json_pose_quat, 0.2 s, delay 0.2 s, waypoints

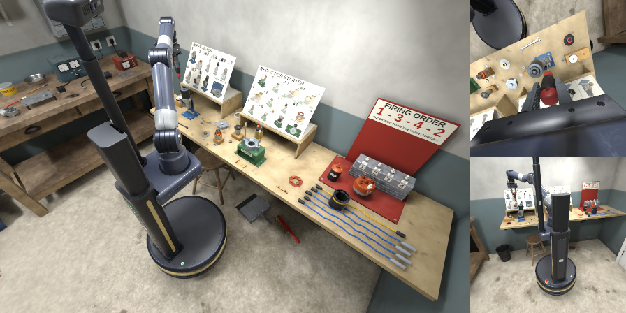R 472 407 1196, 1 1 -100, 12 99 1, 31. Base. Camera -321 -719 1771, 53 44 -73, 63 -77 0
{"arm": {"position": [0.472, 0.407, 1.196], "rotation": [0.003, 0.058, 0.998, 0.004], "gripper": 0.031}, "base": [0.000, 0.000, 0.000]}

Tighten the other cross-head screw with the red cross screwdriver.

{"arm": {"position": [0.475, 0.404, 1.188], "rotation": [0.003, 0.059, 0.998, 0.005], "gripper": 0.022}}
